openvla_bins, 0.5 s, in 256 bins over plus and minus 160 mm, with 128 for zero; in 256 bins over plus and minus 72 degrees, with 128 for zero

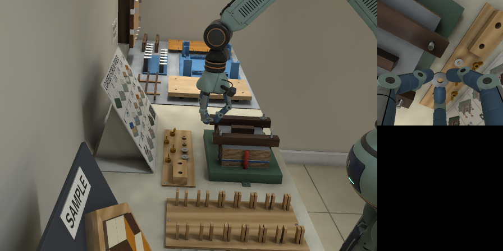R 62 -22 1400, -8 91 41, -100 -6 -5, 19, tips 0 -19 145, 16 9 144, -14 8 144. Base. Camera 671, 7 -92 -40

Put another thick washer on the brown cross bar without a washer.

151 129 106 128 127 129 8 128 128 128 128 128 128 128 128 128 128 128 128
